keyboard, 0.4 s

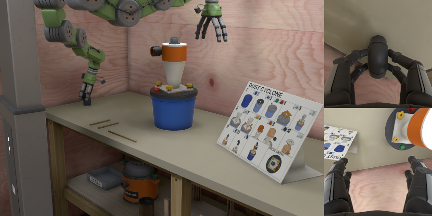R 220 157 1763, 1 100 1, -56 0 83, 126, tips 18 -75 147, 18 74 146, -18 73 147, -18 -74 147. L -453 543 2214, -32 95 0, 1 0 -100, 36, tips 18 25 146, 18 -26 146, -18 -26 146, -18 25 146. Base. Camera 594, 0 27 96, 100 0 0

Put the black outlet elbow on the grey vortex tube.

L> d9 r35 s3 k1 e2 x15 middle 0 -1 1 ring 0 1 1
